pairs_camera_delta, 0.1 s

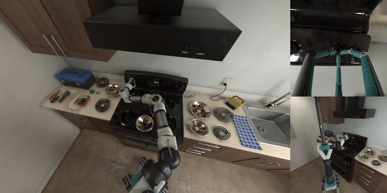R -149 -199 1183, 21 -58 79, -85 -51 -15, 14, tips 0 -15 199, 11 9 198, -9 5 198. Base. Head -42 50. Camera 966, 0 -63 -77

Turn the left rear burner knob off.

position x=+0 y=+2 z=+2 rotation rx=-7.1 ry=+18.5 rz=-25.5 grip=-14 thumb thumb_x=+0 thumb_y=+13 thumb_z=-5 index index_x=-14 index_y=-11 index_z=-6 middle middle_x=+14 middle_y=-8 middle_z=-6 | base forward=+0 left=+0 turn_left=+0.0
